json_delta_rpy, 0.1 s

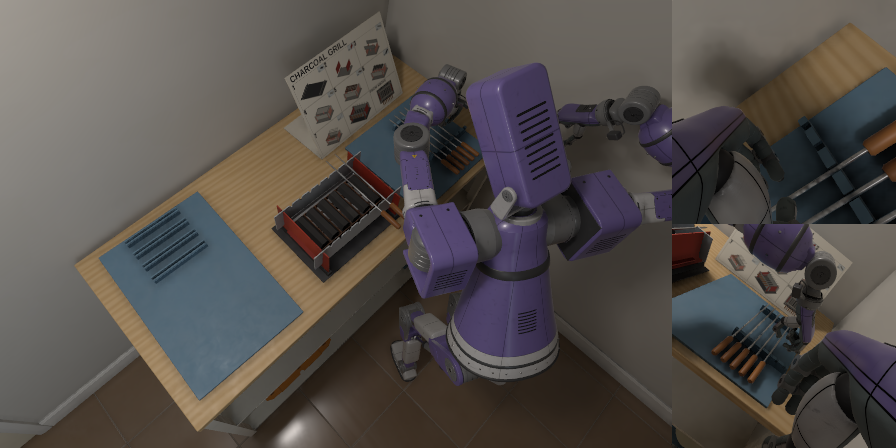R 321 -287 252, 0 0 -100, 82 57 0, 28, tips 15 25 124, 23 69 125, 6 68 125, -10 40 66. L 586 -102 55, -16 30 -94, -47 81 34, 8, tips 18 -30 106, 18 -64 108, 6 -43 74, -10 -40 66. Base. Camera -273 512 1222, 44 -12 -89, -24 -97 1

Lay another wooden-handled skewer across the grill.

{"left": {"position": {"x": 0.4, "y": 1.0, "z": -8.0}}}
